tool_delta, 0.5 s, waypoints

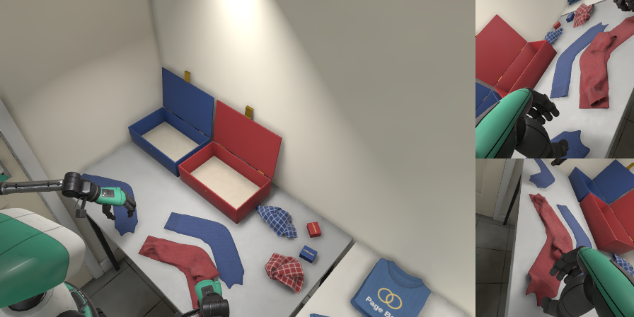R -114 1143 459, -1 100 0, -29 0 96, 36, tips 15 21 124, 21 72 125, 4 73 125, -12 73 122, -28 74 109. L -423 1081 750, 0 100 1, -96 1 -28, 40, tips 15 -20 124, 21 -75 126, 4 -75 125, -12 -75 122, -28 -77 109. Base. Camera 1205, -1 73 69, 100 1 0

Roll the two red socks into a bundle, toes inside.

R499507547500500499501t500500500m501499500l500500500 L500500500500500500499t500500500m500500500r500500500l500500500 B500500500
